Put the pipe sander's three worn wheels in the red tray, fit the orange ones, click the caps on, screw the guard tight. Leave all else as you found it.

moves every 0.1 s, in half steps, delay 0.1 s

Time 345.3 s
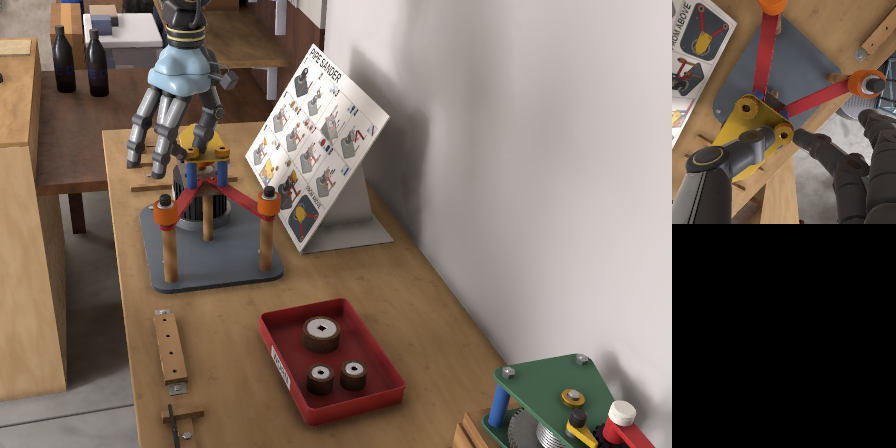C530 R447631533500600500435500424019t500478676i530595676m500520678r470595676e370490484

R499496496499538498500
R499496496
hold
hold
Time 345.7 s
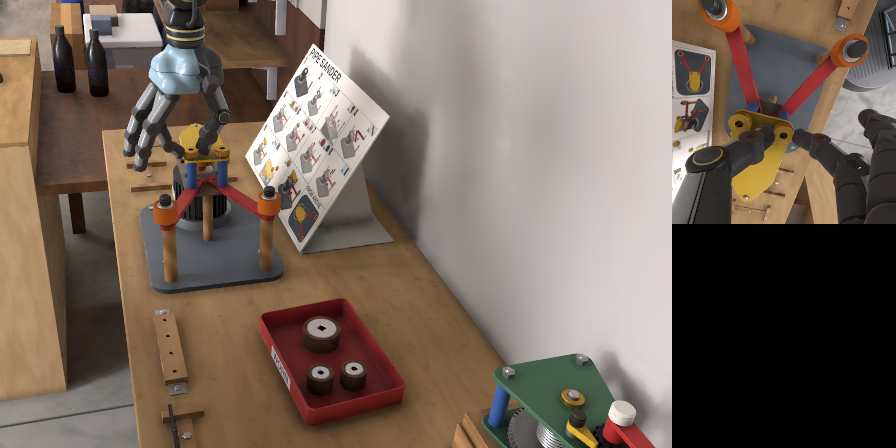C530 R447631533500600500414500448019t500477676i530595676m500520678r470595676e363494490

R499496496500502500500t500517493m500476489e492504506
R499496496500506500500t500507498m500490497e485508510
Rt500499500m500500501e488506508
R499496496500502500500m500501500
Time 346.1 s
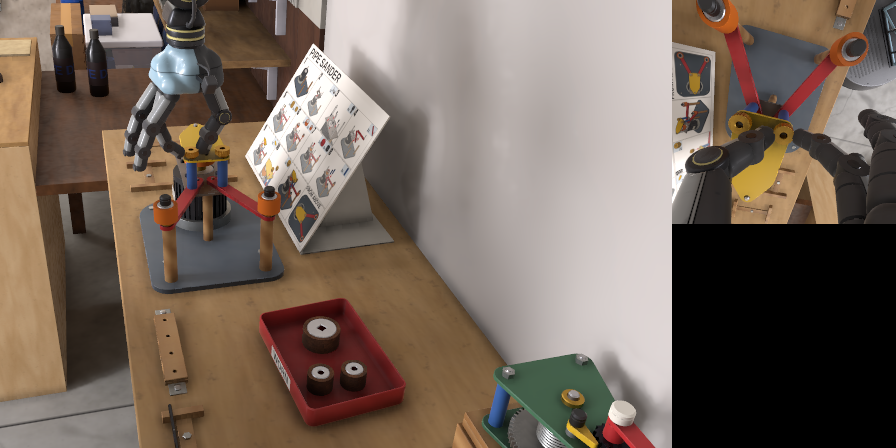C530 R447631533500600500413500450020t500477676i530595676m500520678r470595676e361495491

hold
R499500498500496500500t500500499m500501499
R500500500500476500500t500498499m500502499e500500500
R500500500498452501500t500496499i500508496m500506500r500509496
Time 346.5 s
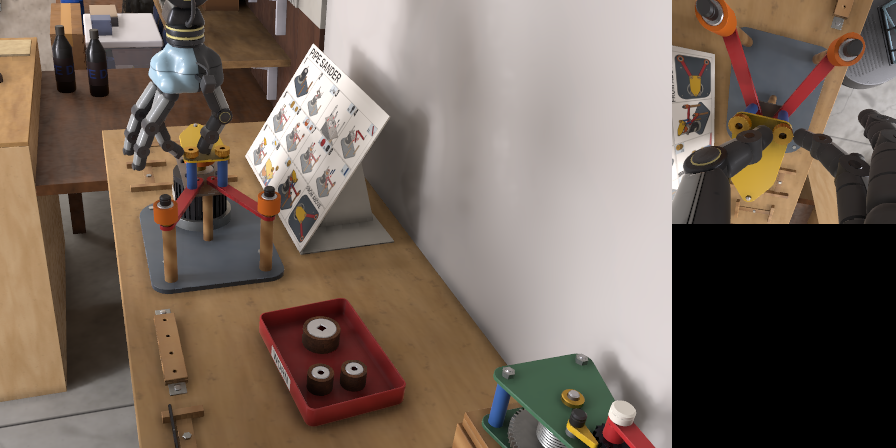C530 R447630533500600500413500451024t500474677i530595676m500521678r470595676e361495492

R500500500498424501500t500495499i500517491m500505500r500516491
R502500499500406500500t500497500i500517491r500517490
R501500497500398500500t500499500i500516489r500516489
R499500498500400500500i500514489r500513491
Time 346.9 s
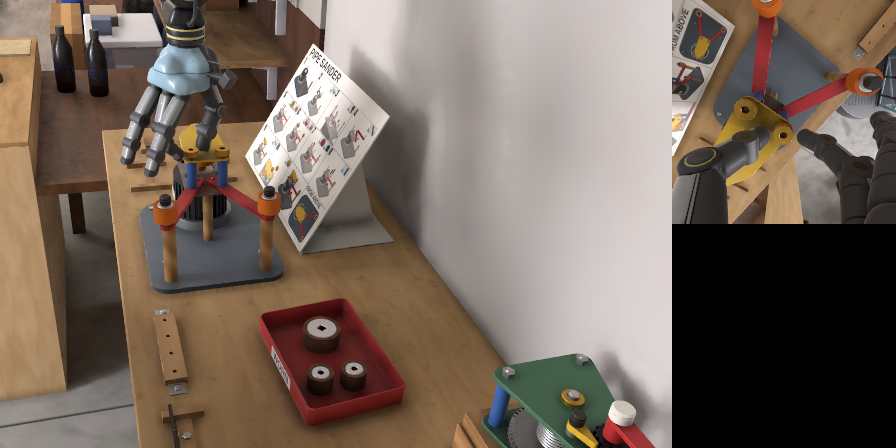C530 R447631533500600500447500415033t500470675i530609669m500526678r470608669e365493488

R498500501500400500500i500511491r500510493
R500500500500402500500i500508494r500507495
R500498500498402501500r500505496
R500500500498402501500
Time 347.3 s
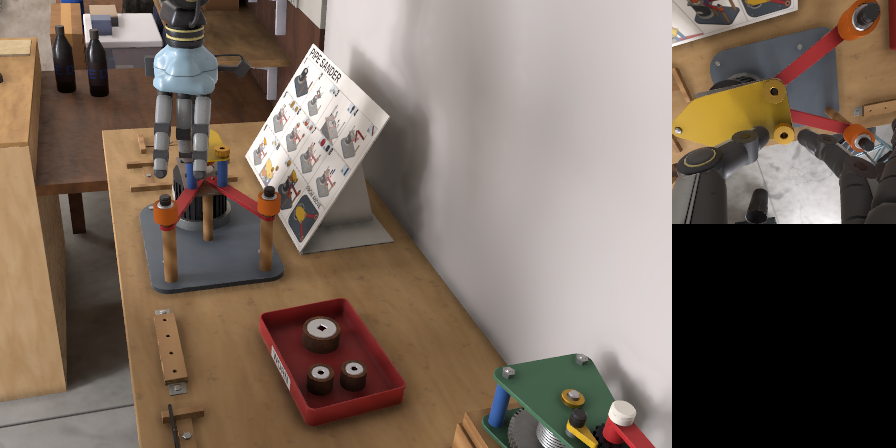C530 R447631533500600500516500401033t500470676i530623658m500527678r470622659e373489481

R500500500501400502500
R502500499501402502500
R502498499500404500500
R500500500500406500500
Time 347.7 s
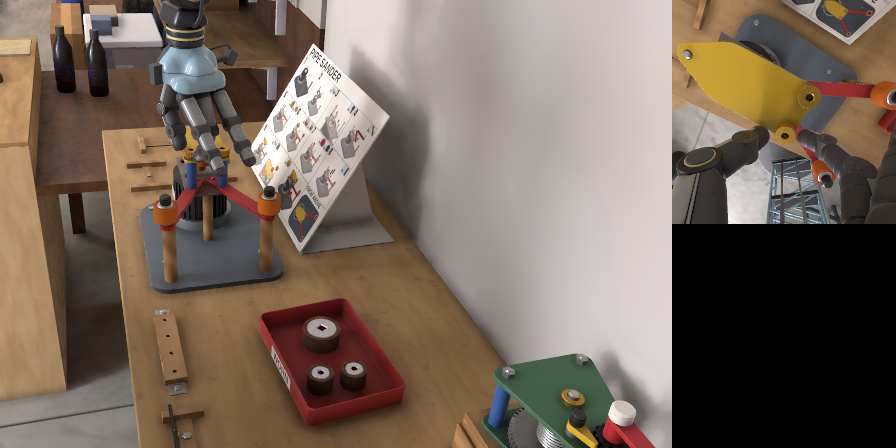C530 R447630533500600500577500436033t500470676i530625657m500527678r470625657e379487476

R497500499500406500500
R499500498500406500500
R500500500498404501500
R500500500498404501500
